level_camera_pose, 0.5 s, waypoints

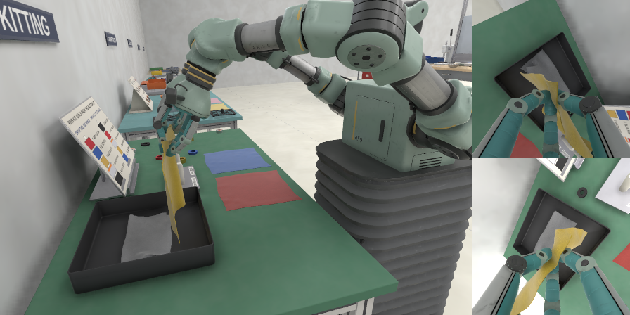R -192 201 743, -49 86 -12, 84 50 19, 0, tips 0 -7 148, 5 6 148, -7 6 149. L -155 201 584, -49 87 -12, -85 -50 -19, 0, tips 0 9 147, 6 -3 147, -5 -4 147. Base. Camera 481, -2 37 93, 100 5 0
R452550436451586488584550519000t500500500i500500500m500500500 L461550396451587488415450481000t500500500i500500500m500500500 B500500500

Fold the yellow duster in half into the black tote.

R450553435449586489583552519019t500520488i479485483m524483481 L459553395450586488416449481017t500482490i477513483m522514484 B501500500
